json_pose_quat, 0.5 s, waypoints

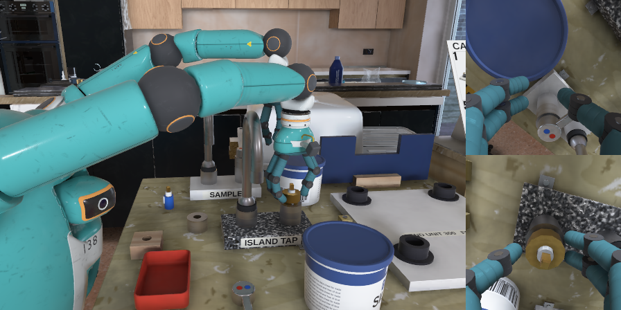R 563 11 1086, 0 0 -100, -96 -29 0, 43, tips 0 -31 146, 12 29 147, -12 30 147. L 564 210 1157, 0 0 -100, -72 -69 0, 29, tips 0 23 146, 12 -23 147, -12 -23 147. Base. Camera 357 -698 1395, 10 95 -30, 99 -11 0
{"right": {"position": [0.563, 0.011, 1.086], "rotation": [0.002, -0.802, 0.597, 0.000], "gripper": 0.043, "thumb": [0.000, -0.031, 0.146], "index": [0.012, 0.029, 0.147], "middle": [-0.012, 0.030, 0.147]}, "left": {"position": [0.564, 0.210, 1.157], "rotation": [0.002, 0.920, -0.391, 0.000], "gripper": 0.029, "thumb": [0.000, 0.023, 0.146], "index": [0.012, -0.023, 0.147], "middle": [-0.012, -0.023, 0.147]}, "base": [0.000, 0.000, 0.000]}

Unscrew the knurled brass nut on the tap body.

{"right": {"position": [0.563, 0.009, 1.086], "rotation": [0.000, -0.403, 0.915, -0.002], "thumb": [0.000, -0.030, 0.145], "middle": [-0.012, 0.029, 0.147]}, "left": {"position": [0.564, 0.211, 1.159], "rotation": [0.002, 0.921, -0.390, 0.001], "gripper": 0.030, "thumb": [0.000, 0.024, 0.146]}, "base": [-0.001, 0.000, 0.000]}
